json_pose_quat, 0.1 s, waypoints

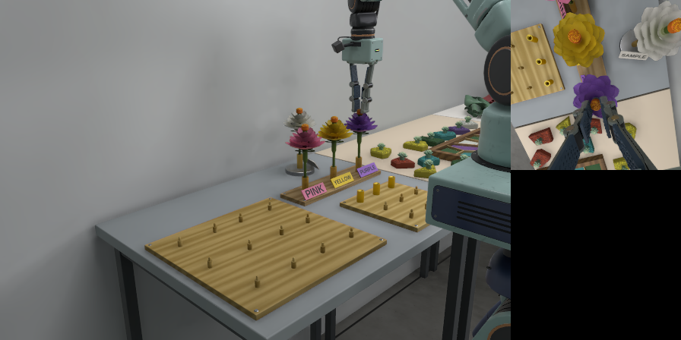R 573 -304 197, 0 -1 -100, 100 0 0, 17. Base. Camera -254 817 475, 71 -62 -32, -67 -75 -4
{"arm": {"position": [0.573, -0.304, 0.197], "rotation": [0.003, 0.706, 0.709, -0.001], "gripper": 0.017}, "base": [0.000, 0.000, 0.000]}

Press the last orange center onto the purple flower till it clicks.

{"arm": {"position": [0.572, -0.303, 0.183], "rotation": [-0.002, 0.705, 0.709, -0.004], "gripper": 0.008}}
